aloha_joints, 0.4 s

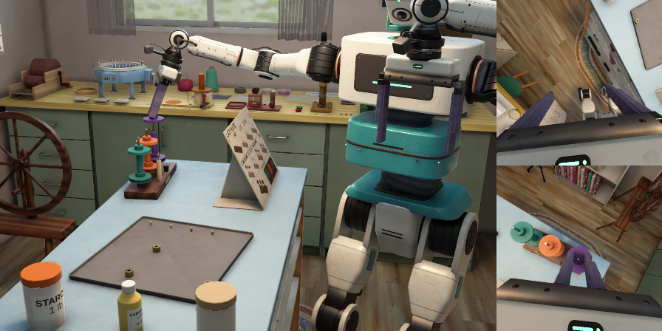R joints 110 121 -86 72 -103 85 -10, 155 -818 965, 28 -24 -93, -66 -75 0, 26. L joints 122 39 -96 103 -62 98 -116, 410 161 1101, 0 0 -100, 0 -100 0, 128. Torso joints 349. Base. Camera 1489 536 1419, -77 -55 -32, -59 81 1
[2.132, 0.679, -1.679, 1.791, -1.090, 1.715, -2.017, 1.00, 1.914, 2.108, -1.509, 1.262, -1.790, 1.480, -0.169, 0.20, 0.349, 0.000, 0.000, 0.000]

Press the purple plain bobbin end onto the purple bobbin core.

[2.133, 0.677, -1.679, 1.789, -1.089, 1.717, -2.017, 1.00, 1.962, 2.133, -1.612, 1.260, -1.791, 1.408, -0.181, 0.00, 0.348, 0.000, 0.000, 0.000]
